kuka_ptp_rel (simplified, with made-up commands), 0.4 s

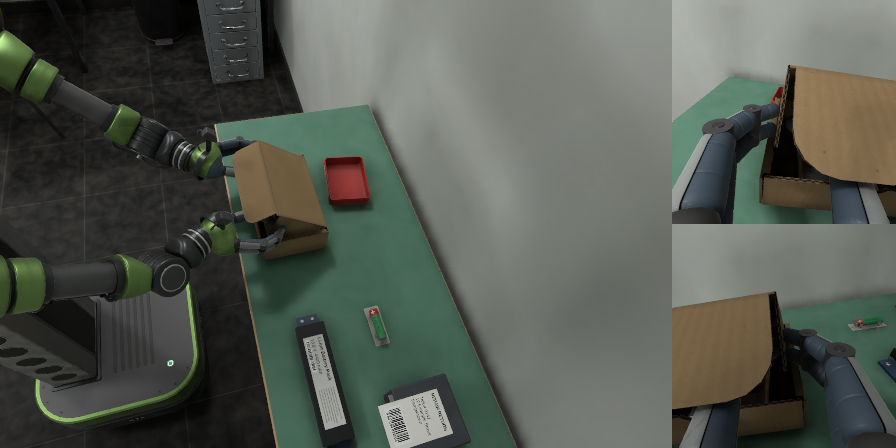R joints -14 -11 63 140 -39 -51, 509 -104 107, 99 -3 -17, -4 -100 -5, 0, tips 0 -9 144, 12 5 146, -12 7 146. L joints -19 -10 62 146 -36 -55, 508 86 105, 98 3 -18, 4 -100 4, 7, tips 0 11 144, 12 -13 146, -12 -15 146. Torso joints 836. Base. Camera 427 -537 876, 22 47 -86, 96 -27 10

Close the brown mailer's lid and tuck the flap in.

R: SET_middle({middle_x 0.0, middle_y 1.2, middle_z 0.9})
L: PTP_REL {A1 -0.48, A2 -0.62, A3 0.37, A4 0.90, A5 0.00, A6 -0.76}
L: GRIP(14.1)
L: SET_thumb({thumb_x 0.0, thumb_y 4.0, thumb_z 1.0})
L: SET_index({index_x 0.0, index_y -2.7, index_z 0.9})
L: SET_middle({middle_x 0.0, middle_y -0.7, middle_z 1.1})
